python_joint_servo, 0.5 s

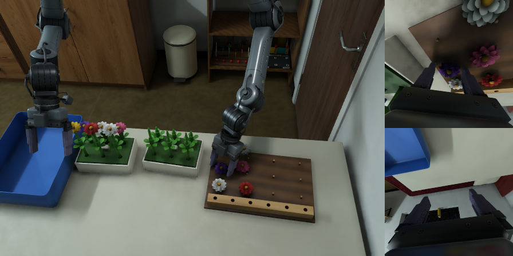R joints -13 19 -13 122 -8 -71 29, 450 -219 1042, 57 0 -82, 0 100 0, 94. L joints -22 25 -11 91 -27 -39 13, 301 267 797, 29 -18 -94, 53 85 0, 63. Torso joints 639. Base. Camera 964 294 1787, -64 -12 -76, -12 99 -5
right.servo_j([-0.227, 0.326, -0.222, 2.121, -0.136, -1.236, 0.513])
right.gripper.move(0.094)
left.servo_j([-0.389, 0.439, -0.188, 1.587, -0.479, -0.674, 0.234])
left.gripper.move(0.063)
torso.move(0.639)
base.move(0.000, 0.000, 0.000)

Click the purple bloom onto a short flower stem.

right.servo_j([-0.228, 0.325, -0.221, 2.121, -0.137, -1.236, 0.513])
left.servo_j([-0.378, 0.433, -0.197, 1.564, -0.468, -0.665, 0.222])
left.gripper.move(0.035)
